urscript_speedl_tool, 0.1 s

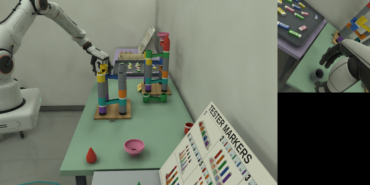R -251 485 1520, 0 100 0, 100 0 4, 54, tips 21 28 177, 34 104 178, 9 105 178, -14 57 94, -30 55 84. Base. Camera 556, 0 38 92, 100 0 0

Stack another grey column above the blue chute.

speedl(in_tool([0.001, 0.003, 0.064, 0.00, 0.00, 0.00]), a=5)
rq_move(170)
set_thumb([0.001, 0.016, 0.000])
set_index([0.000, -0.024, 0.000])
set_middle([0.000, -0.019, 0.000])
set_ring([0.000, 0.000, 0.000])
set_little([0.000, 0.000, 0.000])
set_base([0.000, 0.000, 0.00])
